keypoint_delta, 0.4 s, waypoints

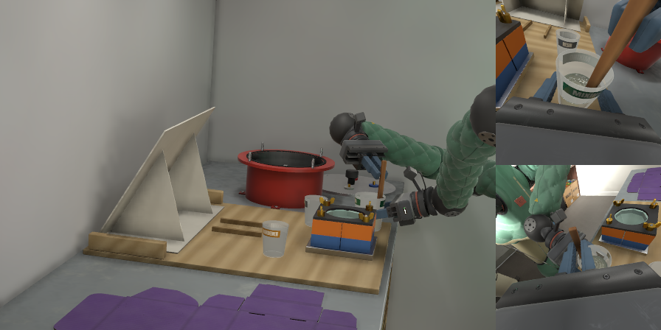R 357 424 2008, 34 38 -86, -93 -1 -37, 11. L 331 524 1993, -89 32 31, 33 0 94, 68. Base. Camera 576, 1 21 98, 100 -7 0

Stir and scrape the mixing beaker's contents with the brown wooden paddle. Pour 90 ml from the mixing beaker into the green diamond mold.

R447502489490498495510499503 L497501500499500496502500504 B500500500
